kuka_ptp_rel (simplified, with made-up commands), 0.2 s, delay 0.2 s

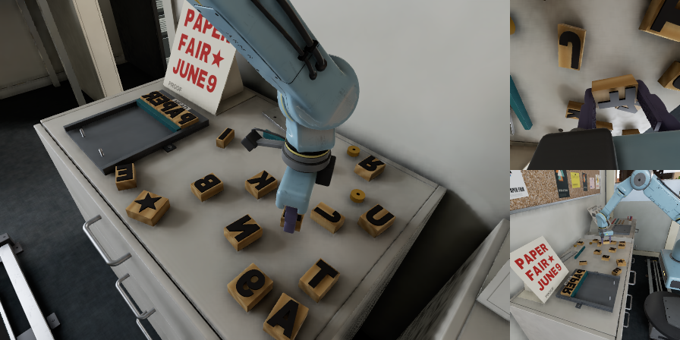R joints -2 45 -16 95 3 49 29, 604 -77 56, 0 0 -100, -89 -45 0, 49. Torso joints 410. Base. Camera 305 -266 434, 53 52 -67, 71 -70 2

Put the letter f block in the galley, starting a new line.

PTP_REL {A1 -1.84, A2 -2.03, A3 5.51, A4 2.35, A5 -5.25, A6 -1.46, A7 -11.30}
GRIP(39.7)
